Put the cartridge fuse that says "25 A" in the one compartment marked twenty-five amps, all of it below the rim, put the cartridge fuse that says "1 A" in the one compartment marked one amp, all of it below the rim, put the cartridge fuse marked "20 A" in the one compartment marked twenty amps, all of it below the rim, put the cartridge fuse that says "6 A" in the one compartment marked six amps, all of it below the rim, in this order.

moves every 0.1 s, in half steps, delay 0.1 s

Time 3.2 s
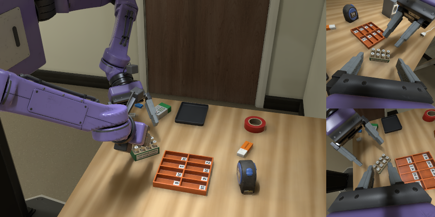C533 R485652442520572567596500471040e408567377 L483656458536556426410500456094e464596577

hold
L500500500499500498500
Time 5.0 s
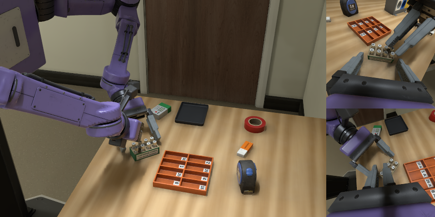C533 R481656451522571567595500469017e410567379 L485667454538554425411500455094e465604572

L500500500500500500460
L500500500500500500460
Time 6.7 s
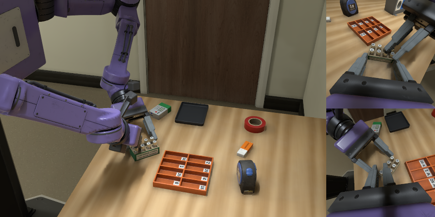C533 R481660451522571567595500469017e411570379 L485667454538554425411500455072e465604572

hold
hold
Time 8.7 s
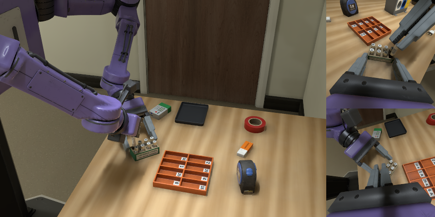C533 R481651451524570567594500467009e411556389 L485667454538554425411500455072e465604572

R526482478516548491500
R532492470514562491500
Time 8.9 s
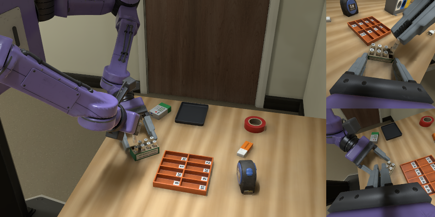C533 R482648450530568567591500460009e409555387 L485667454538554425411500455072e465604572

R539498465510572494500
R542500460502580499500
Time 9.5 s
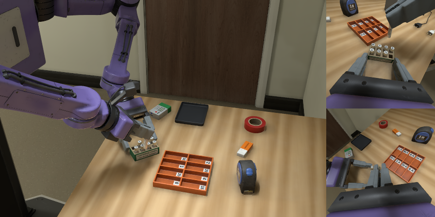C533 R492647441564566539551501414009e404562376 L485667454538555425411500455072e465604572

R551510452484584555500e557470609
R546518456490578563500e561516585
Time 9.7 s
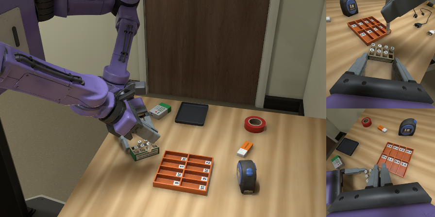C533 R497648437564575520528502404009e408556385 L485667454538554425411500455072e465604572

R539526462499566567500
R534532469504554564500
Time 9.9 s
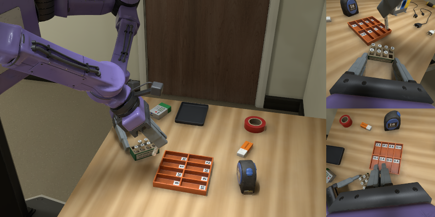C533 R501649433553585503505500400009e413556392 L485667454538554425411500454072e465604572

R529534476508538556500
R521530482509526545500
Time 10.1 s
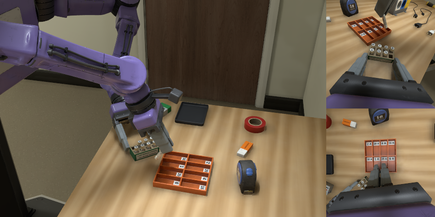C533 R504651429536593496488500401009e418562397 L485667454538554425411500455072e465604572

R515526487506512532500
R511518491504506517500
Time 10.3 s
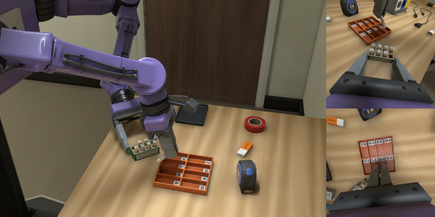C533 R506654428522597495479500402009e422568400 L485667454538554425411500455072e465604572

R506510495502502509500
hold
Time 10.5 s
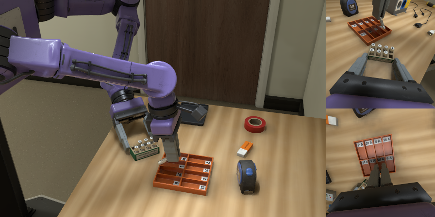C533 R507656427515599496477500403009e425572403 L485667454538554425411500455072e465604572

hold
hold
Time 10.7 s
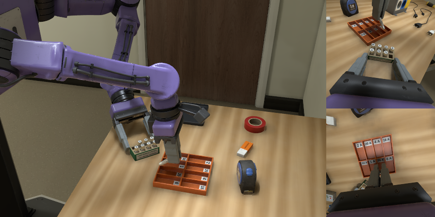C533 R508656427514599497477500403009e425573403 L485667454538554425411500454072e465604572

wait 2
R502500499
R503500497
R504500499
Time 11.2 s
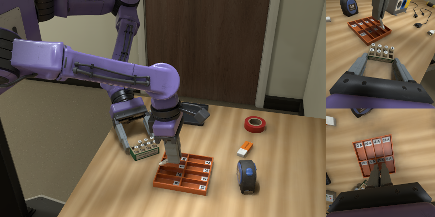C533 R508656427514599497477500403009e425574403 L485667454538554425411500455072e465604572

R504506499
R504512499
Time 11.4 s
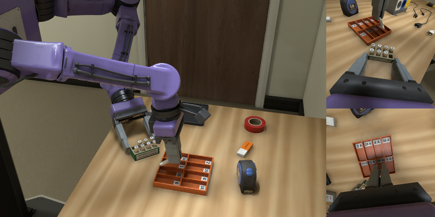C533 R508656426514599497477500403009e425574404 L485667454538554425411500455072e465604572

R502522499
R502528499
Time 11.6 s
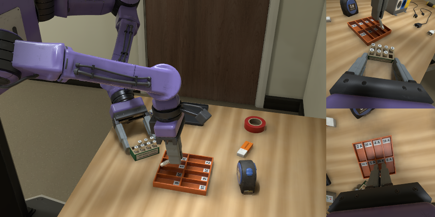C533 R509657426514599497477500403009e425575404 L485667454538554425411500455072e465604572

R500528500
R502526499
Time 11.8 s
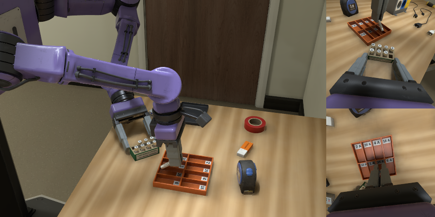C533 R509659426514599497477500403009e426576404 L485667454538554425411500455072e465604572

R504520499
R509516498
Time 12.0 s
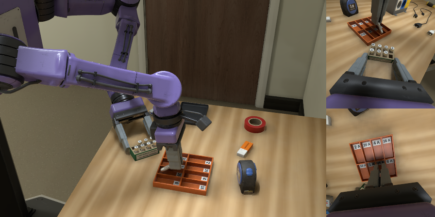C533 R509662426514599497477500403009e426577404 L485667454538554425411500455072e465604572

R509514498
R510512497
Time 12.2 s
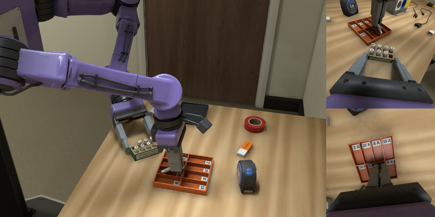C533 R509663426514599497477500403009e427579405 L485667454538554425411500455072e465604572

R509512498
R507510496500500500510
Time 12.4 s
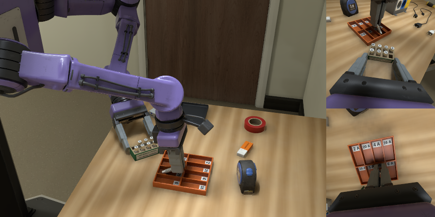C533 R510664426514599497477500403009e427580405 L485667454538554425411500455072e465604572

R504508499500500500508
hold
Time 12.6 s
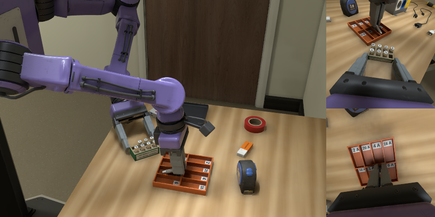C533 R511665426514599497477500403016e427581406 L485667454538554425411500455072e465604572

hold
hold
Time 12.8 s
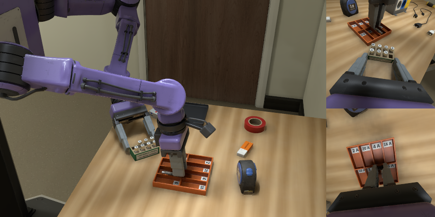C533 R511665426513599497477500403017e428582406 L485667454538554425411500455072e465604572

hold
R498496501499496498500
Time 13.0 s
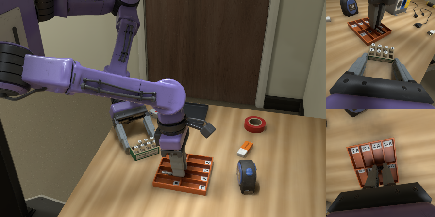C533 R511665426514599497476500403017e428582406 L485667454538554425411500455072e465604572

R498492504500492497500
R493484511499482493500
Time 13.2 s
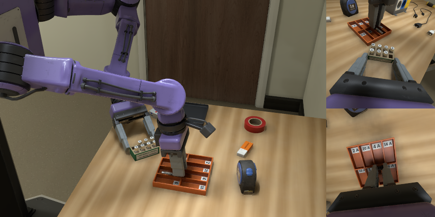C533 R511665426514599497477500403017e428582406 L485667454538554425411500455072e465604572

R489478517498472488500
R481474527497456481500
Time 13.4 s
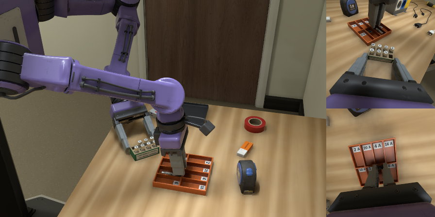C533 R511664426515599497480500402017e427581405 L485667454538554425411500455072e465604572

R476468536499444474500
R469468544503432469500
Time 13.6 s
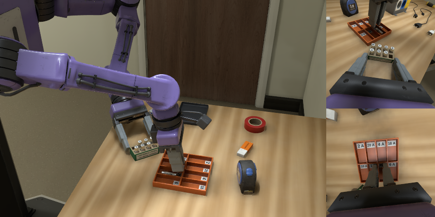C533 R510663428520598498491500400017e426577403 L485667454538554425411500455072e465604572

R464466551506424466500
R460470555510416465500e455476425
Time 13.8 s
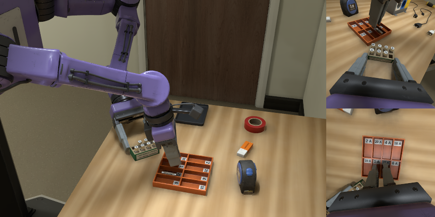C533 R507660431528596502508500400017e423572398 L485667454538554425411500455072e465604572

R457474554514412464500
R457482554520410468500
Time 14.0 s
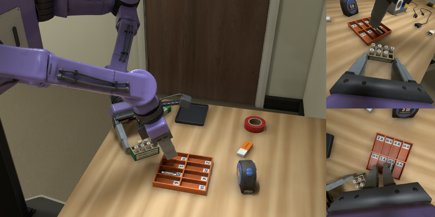C533 R504657436535593511531500405017e419570392 L485667454538554425411500455072e465604572

R456490553524412469500
R459494548527416472500
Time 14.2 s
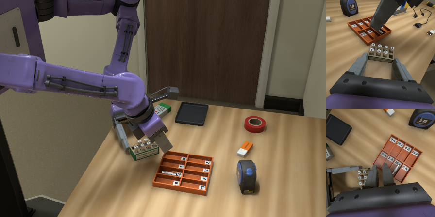C533 R501656440539588525554500416017e416571385 L485667454538554425411500455072e465604572

R461500541528420477500
R466502534526430481500
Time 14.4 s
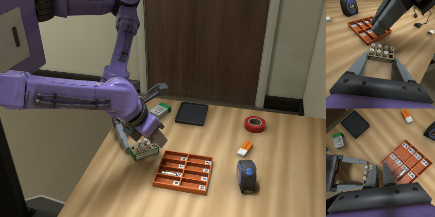C533 R497655445538583540573500431017e413577378 L485667454538554425411500455072e465604572

R470506530524440485500
R477506522521454490500
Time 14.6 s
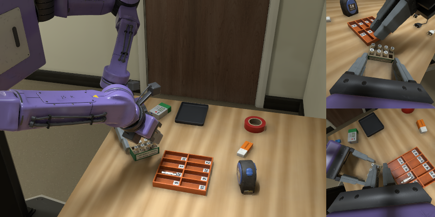C533 R494655448533578554585500448017e410585374 L485667454538554425411500455072e465604572

R483506517515468496500
R489504509509480498500
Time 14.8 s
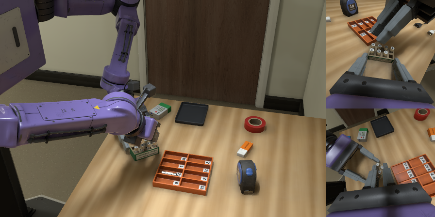C533 R492655450527573562592499461017e409591372 L485667454538554425411500455072e465604572

hold
hold
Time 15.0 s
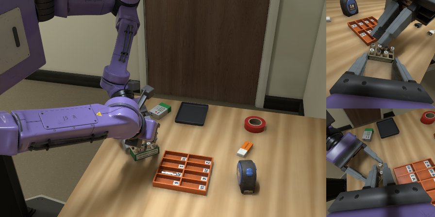C533 R491656451523571566595500468017e409594372 L485667454538554425411500455072e465604572

hold
hold
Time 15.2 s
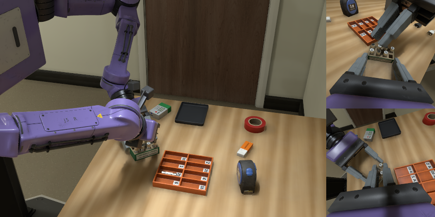C533 R491656451522571567595500469017e409595372 L485667454538554425411500455072e465604572

R500510500
R500518500
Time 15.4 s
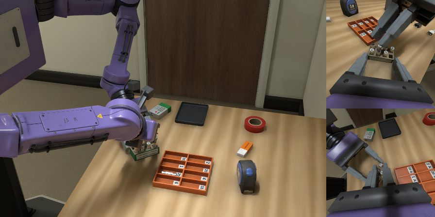C533 R491656451522571567595500469017e409595372 L485667454538554425411500455072e465604572

R500522500
R500520500
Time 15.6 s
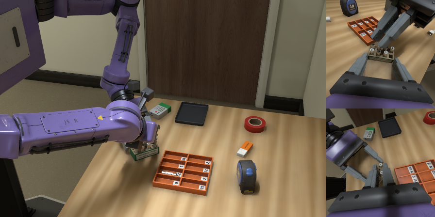C533 R491658451522571567595500469017e409595372 L485667454538554425411500455072e465604572

hold
R500506500
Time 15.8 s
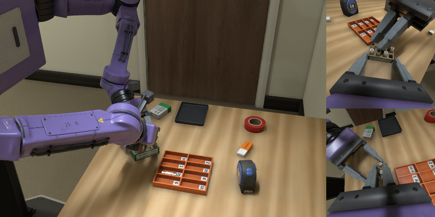C533 R491659451522571567595500469017e410596372 L485667454538554425411500455072e465604572

hold
R500500500500500500483
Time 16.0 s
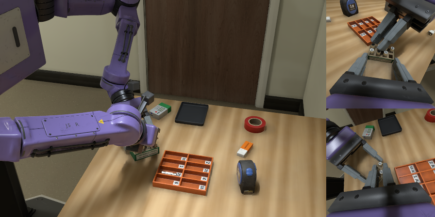C533 R491660451522571567595500469017e410597373 L485667454538554425411500455072e465604572

hold
hold
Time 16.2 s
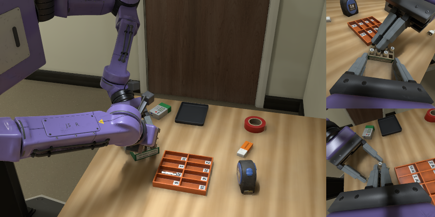C533 R491660451522571567595500469009e410597373 L485667454538554425411500455072e465604572

R500500500
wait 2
R500492500
R500484500
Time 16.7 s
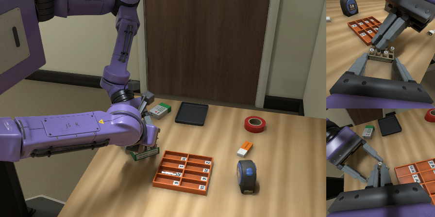C533 R491660451522571567595500469009e410597373 L485667454538554425411500455072e465604572

R500468500
R500456500
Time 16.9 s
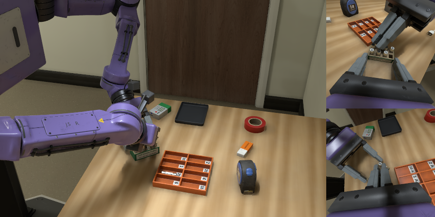C533 R491659451522571567595500469009e410596373 L485667454538554425411500455072e465604572

R502448499500504500500
R503448497497506500500
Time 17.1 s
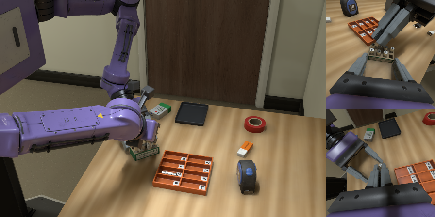C533 R491655451522571567595500469009e409595372 L485667454538554425411500454072e465604572

R506456495494518502500
R514466491488528505500e501442504
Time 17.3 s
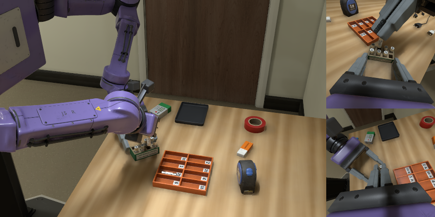C533 R491651451523571566594500467009e409592372 L485667454538554425411500455072e465604572

R520484486482544510500e509426516
R527496482478556514500e516414531
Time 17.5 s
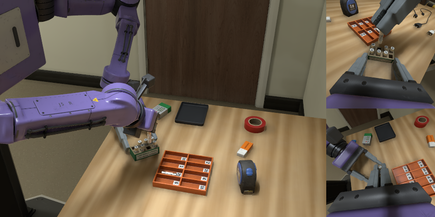C533 R492648450527574562591500459009e409589371 L485667454538554425411500455072e465604572

R532506479476568518500e524404550
R536510472474578522500e531402571
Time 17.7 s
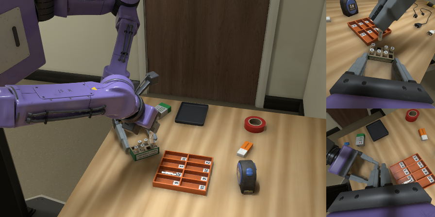C533 R495648449533579552584501445009e410582373 L485667454538554425411500455072e465604572

R538514468474584525500
R540518464475590529500
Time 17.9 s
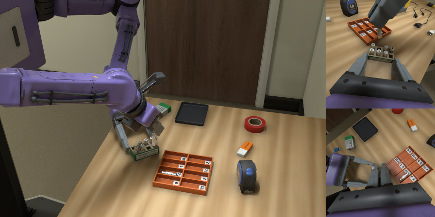C533 R497649447538584539570502429009e412574378 L485667454538554425411500455072e465604572

R540520461477590532500
R539520462483590535500
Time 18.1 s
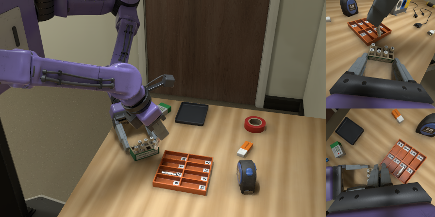C533 R501651444538589523550501414009e415568386 L485667454538554425411500455072e465604572

R534520463488586536500
R530518467494582534500
